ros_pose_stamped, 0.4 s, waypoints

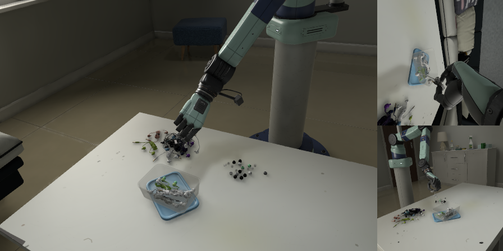R 604 348 156, 55 -25 -79, 42 91 0, 3, tips 18 33 106, 18 58 108, 6 44 67, -10 42 60, -21 40 54. Camera 732 1069 684, -17 -81 -55, -96 27 -10
pose: {position: {x: 0.6036, y: 0.3477, z: 0.1558}, orientation: {x: 0.202, y: 0.926, z: -0.069, w: 0.313}}
gripper: {position: 0.0031}
thumb: {thumb_x: 0.0179, thumb_y: 0.0332, thumb_z: 0.1065}
index: {index_x: 0.0184, index_y: 0.0583, index_z: 0.1085}
middle: {middle_x: 0.0064, middle_y: 0.0443, middle_z: 0.0673}
ring: {ring_x: -0.0100, ring_y: 0.0419, ring_z: 0.0597}
little: {little_x: -0.0212, little_y: 0.0404, little_z: 0.0544}

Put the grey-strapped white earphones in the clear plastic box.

pose: {position: {x: 0.6649, y: 0.3982, z: 0.1535}, orientation: {x: 0.067, y: 0.942, z: -0.023, w: 0.327}}
gripper: {position: 0.0000}
thumb: {thumb_x: 0.0179, thumb_y: 0.0382, thumb_z: 0.1045}
index: {index_x: 0.0194, index_y: 0.0523, index_z: 0.1055}
middle: {middle_x: 0.0064, middle_y: 0.0443, middle_z: 0.0641}
ring: {ring_x: -0.0100, ring_y: 0.0429, ring_z: 0.0576}
little: {little_x: -0.0212, little_y: 0.0414, little_z: 0.0524}
